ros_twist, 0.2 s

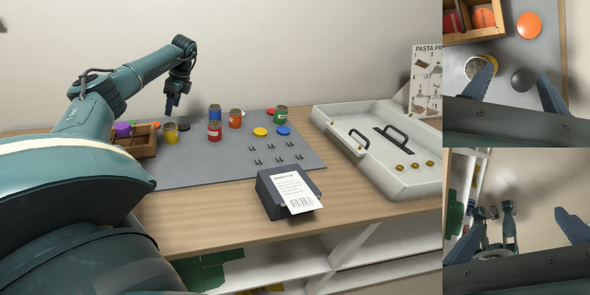R 391 -279 400, 0 0 -100, 0 -100 0, 110. L 430 643 111, -20 25 -95, 82 57 -2, 66. Base. Head 45 39. Camera 90 60 453, 55 55 -63, 70 -71 0

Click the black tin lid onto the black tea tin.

right_twist: {linear: {x: 0.000, y: 0.000, z: 0.000}, angular: {x: 0.00, y: 0.00, z: 0.00}}
right_gripper: {position: 0.110}
left_twist: {linear: {x: 0.093, y: -0.029, z: -0.029}, angular: {x: 0.28, y: 0.15, z: 0.38}}
left_gripper: {position: 0.066}
cmd_vel: {linear: {x: 0.000, y: 0.000}, angular: {z: 0.00}}
head: {pan: 0.00, tilt: 0.00}
